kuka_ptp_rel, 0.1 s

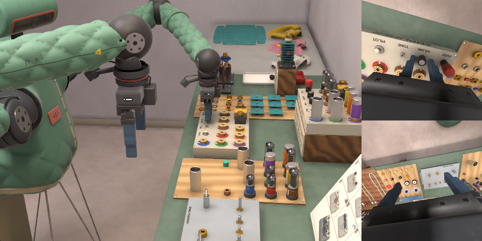R joints 15 118 5 116 124 -96 25, 508 -539 347, 0 0 -100, 0 100 0, 110. L joints 111 52 -110 123 -81 80 -115, 636 204 58, 0 0 -100, 5 100 0, 34. Torso joints 489. Base. Camera 676 -1408 793, -8 90 -42, 100 7 -3

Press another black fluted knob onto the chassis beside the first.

L: PTP_REL {A1 1.14, A2 -0.98, A3 0.19, A4 -0.64, A5 1.42, A6 0.39, A7 -0.78}
